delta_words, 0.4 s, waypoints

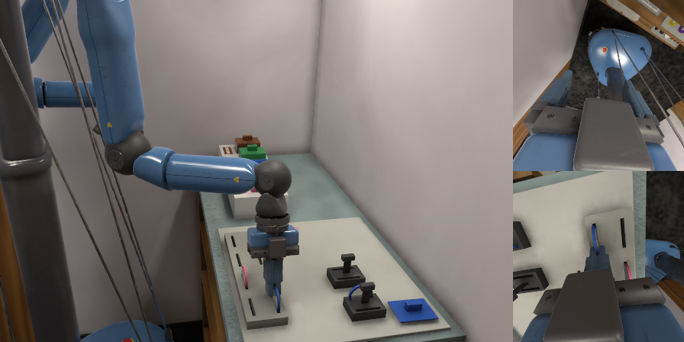R 47 572 735, 4 97 -26, -98 -2 -20, 4. L -387 552 1315, 0 100 0, 44 0 -90, 94. Base. Camera 617, 1 40 92, 100 -2 0

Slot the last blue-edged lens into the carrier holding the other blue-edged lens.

R up 6 close 4 L right 0
